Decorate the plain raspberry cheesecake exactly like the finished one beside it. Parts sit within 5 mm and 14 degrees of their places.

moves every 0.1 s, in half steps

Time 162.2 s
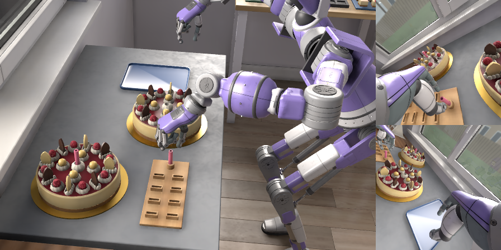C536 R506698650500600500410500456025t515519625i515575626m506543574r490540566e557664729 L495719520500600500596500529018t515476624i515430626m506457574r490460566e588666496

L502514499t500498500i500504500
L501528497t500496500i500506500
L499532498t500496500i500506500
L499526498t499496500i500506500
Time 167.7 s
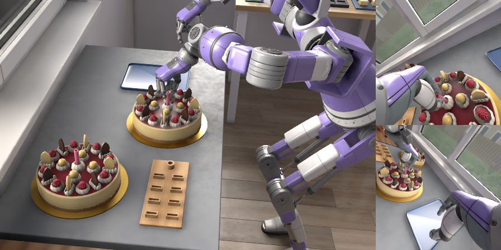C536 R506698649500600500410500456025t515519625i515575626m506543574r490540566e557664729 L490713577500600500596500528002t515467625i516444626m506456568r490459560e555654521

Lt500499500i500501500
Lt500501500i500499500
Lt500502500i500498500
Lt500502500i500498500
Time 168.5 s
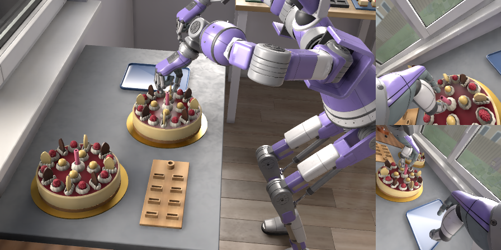C536 R506698650500600500410500456025t515519625i515575626m506543574r490540566e557664729 L490706576500600500596500528020t515479625i516430626m506456570r490460563e556651521

L506430453t500516500i499482500m500500502r500500503e537474473
L509440433t500510500m500500502r500500502
L509452422t500504500m500501503e547506454
L510460413e546522453
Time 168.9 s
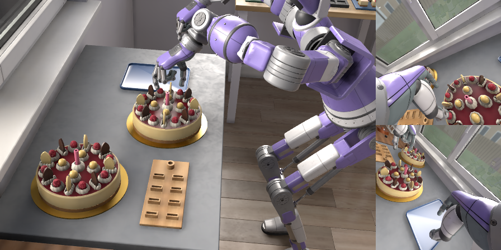C536 R506698649500600500410500456025t515519625i515575626m506543574r490540566e557664729 L492693561500600500596500528039t515491625i515416626m506457573r490460566e566649513

L510468413m500500502e548520456
L510474408e551516459
L511478410e547518465
L510488424e534528472
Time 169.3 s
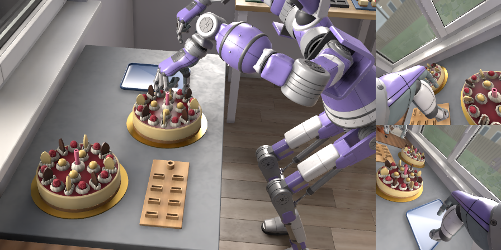C536 R506698649500600500410500456025t515519625i515575626m506543574r490540566e557664729 L495687541500600500596500528039t515491625i515416626m506457574r490460566e577653504

L506498442
L502500467
hold
hold
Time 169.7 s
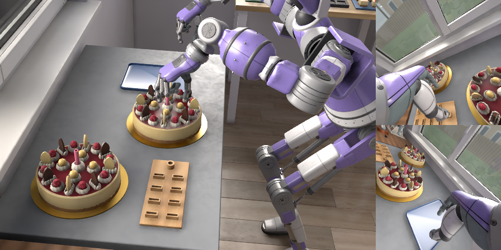C536 R506698649500600500410500456025t515519625i515575626m506543574r490540566e557664729 L495687535500600500596500528039t515491625i515416626m506457574r490460566e580656501

hold
L500502500
hold
L500502500
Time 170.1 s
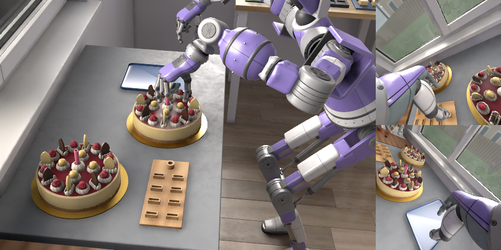C536 R506698649500600500410500456025t515519625i515575626m506543574r490540566e557664729 L495688535500600500596500528039t515491625i515416626m506457574r490460566e580656501

hold
hold
hold
hold
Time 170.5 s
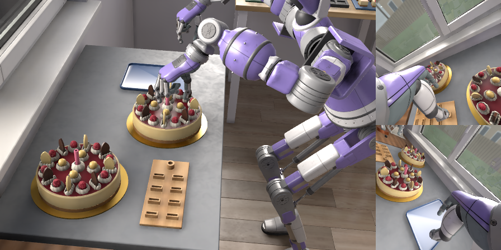C536 R506698649500600500410500456025t515519625i515575626m506543574r490540566e557664729 L495688535500600500596500528039t515491625i515416626m506457574r490460566e580656501

hold
hold
